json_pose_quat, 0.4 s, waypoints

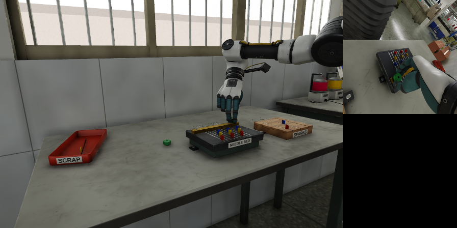R 408 -437 74, 0 0 -100, -4 100 0, 23, tips 16 27 125, 24 66 126, 6 65 126, -10 40 66, -21 39 59. Base. Camera 238 292 267, 49 -84 -23, -87 -49 -4
{"arm": {"position": [0.408, -0.437, 0.074], "rotation": [0.002, -0.018, 1.000, 0.001], "gripper": 0.023, "thumb": [0.016, 0.027, 0.125], "index": [0.024, 0.066, 0.126], "middle": [0.006, 0.065, 0.126], "ring": [-0.010, 0.040, 0.066], "little": [-0.021, 0.039, 0.059]}, "base": [0.000, 0.000, 0.000]}

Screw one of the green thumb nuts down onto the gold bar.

{"arm": {"position": [0.406, -0.438, 0.074], "rotation": [-0.002, -0.047, 0.999, -0.001], "gripper": 0.004, "thumb": [0.017, 0.043, 0.120], "index": [0.023, 0.056, 0.123], "middle": [0.006, 0.058, 0.123], "ring": [-0.010, 0.040, 0.063], "little": [-0.021, 0.039, 0.056]}}
